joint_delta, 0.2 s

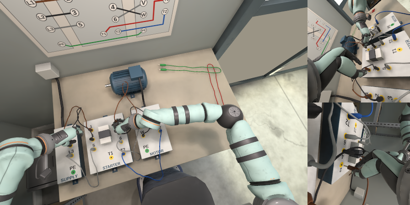R joints 87 25 -76 90 -117 34 123, 501 172 108, 63 36 -69, -50 87 0, 1, tips 14 30 104, 13 49 105, 6 38 53. L joints 43 90 -25 108 134 -76 -9, 460 319 178, 0 0 -100, -53 85 0, 10, tips 13 -23 104, 13 -55 106, 6 -37 62. Torso joints 231. Base. Camera 331 86 781, 30 -14 -94, -27 -96 6

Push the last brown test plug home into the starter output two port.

R500500500500500500500499t500513496i502488496m500500500 L500500500500500500500499t500500500i500500500m500500500
